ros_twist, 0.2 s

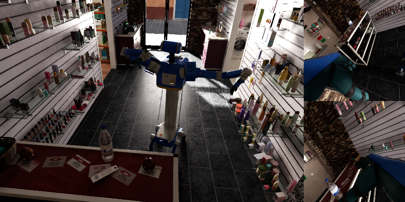R 585 -196 1454, 87 31 -37, 34 -94 1, 96, tips 15 -12 123, 21 105 124, 4 106 125. L 161 677 1172, -4 -8 -100, -90 43 0, 78, tips 15 0 125, 21 -93 125, 4 -93 125. Base. Camera 2012 490 2113, -80 -29 -53, -35 94 1

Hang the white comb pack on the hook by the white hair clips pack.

right_twist: {linear: {x: 0.002, y: 0.000, z: -0.001}, angular: {x: 0.00, y: 0.00, z: 0.00}}
right_gripper: {position: 0.096}
right_thumb: {thumb_x: 0.000, thumb_y: 0.000, thumb_z: 0.000}
right_index: {index_x: 0.000, index_y: 0.000, index_z: 0.000}
right_middle: {middle_x: 0.000, middle_y: 0.000, middle_z: 0.000}
left_twist: {linear: {x: 0.000, y: 0.000, z: 0.000}, angular: {x: 0.00, y: 0.00, z: 0.00}}
left_gripper: {position: 0.078}
left_thumb: {thumb_x: 0.000, thumb_y: 0.000, thumb_z: 0.000}
left_index: {index_x: 0.000, index_y: 0.000, index_z: 0.000}
left_middle: {middle_x: 0.000, middle_y: 0.000, middle_z: 0.000}
cmd_vel: {linear: {x: 0.261, y: 0.077}, angular: {z: -0.46}}
